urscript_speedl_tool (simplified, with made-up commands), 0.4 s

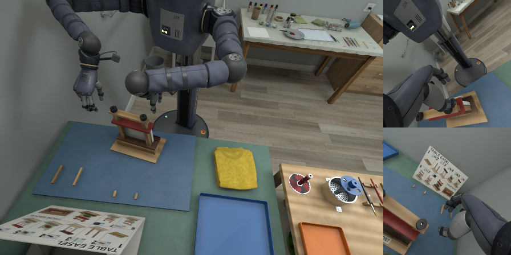R -347 576 544, 0 100 0, -20 0 -98, 46, tips 15 16 124, 24 77 126, 6 77 125, -10 40 66, -21 39 59. L -111 574 546, 0 100 -1, -11 -1 -99, 46, tips 15 -16 125, 24 -77 125, 6 -78 125, -10 -40 65, -21 -39 59. Base. Camera 922, 5 80 60, 100 -6 0

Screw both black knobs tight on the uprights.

right: speedl(in_tool([-0.111, 0.081, -0.038, 0.00, 0.00, 0.00]), a=5)
right: rq_move(132)
right: set_thumb([0.000, 0.000, 0.000])
right: set_index([0.000, 0.000, 0.000])
right: set_middle([0.000, 0.000, 0.000])
right: set_ring([0.000, 0.000, 0.000])
right: set_little([0.000, 0.000, 0.000])
left: speedl(in_tool([0.127, -0.062, -0.039, 0.00, 0.00, 0.00]), a=5)
left: rq_move(131)
left: set_thumb([0.000, 0.000, 0.000])
left: set_index([0.000, 0.000, 0.000])
left: set_middle([0.000, 0.000, 0.000])
left: set_ring([0.000, -0.001, 0.004])
left: set_little([0.000, 0.000, 0.000])
set_base([0.000, 0.000, 0.000])
